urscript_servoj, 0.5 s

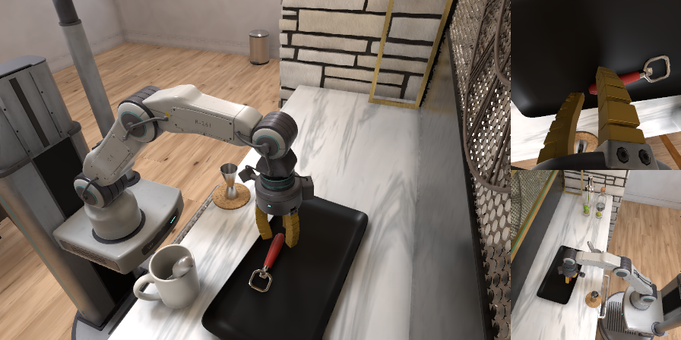R joints 0 36 59 80 3, 572 -1 955, 7 0 -100, -6 -100 0, 40. Torso joints 342. Camera 712 -431 1489, -32 71 -62, 92 39 -3
servoj([0.0031, 0.6334, 1.0325, 1.4027, 0.0562])
rq_move(154)
set_torso([0.342])

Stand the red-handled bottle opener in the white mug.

servoj([0.0034, 0.6993, 1.0096, 1.4282, 0.0558])
rq_move(157)
